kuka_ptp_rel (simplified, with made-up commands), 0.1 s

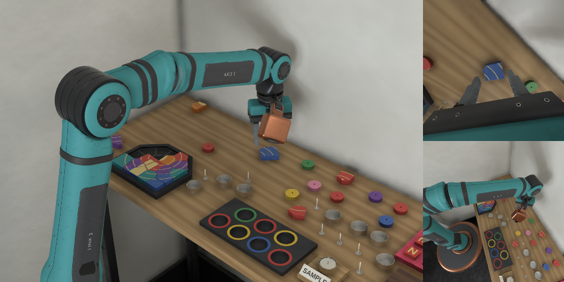R joints 2 10 97 0 73 128, 754 -28 52, 0 0 -100, 76 -64 0, 58. Camera -423 -929 992, 61 58 -54, 67 -74 -3

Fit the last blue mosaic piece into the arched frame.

PTP_REL {A1 -0.04, A2 0.11, A3 0.40, A4 0.00, A5 -0.46, A6 -0.20}
